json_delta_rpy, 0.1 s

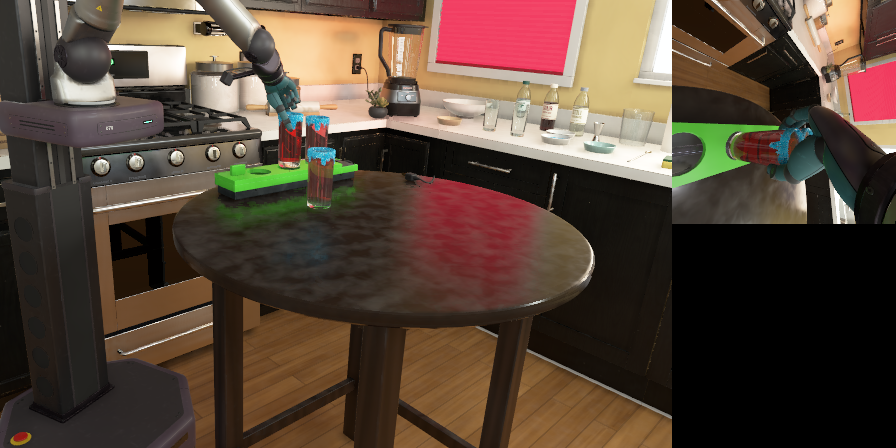R 412 323 1071, 38 22 -90, -51 86 0, 54, tips 16 11 125, 24 80 126, 6 81 126, -10 42 56, -22 42 51. Base. Camera 1111 -949 1308, -37 87 -33, 91 41 6

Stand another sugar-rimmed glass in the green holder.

{"arm": {"position": {"x": -0.1, "y": 0.0, "z": -2.7}, "grip": 0.41}}
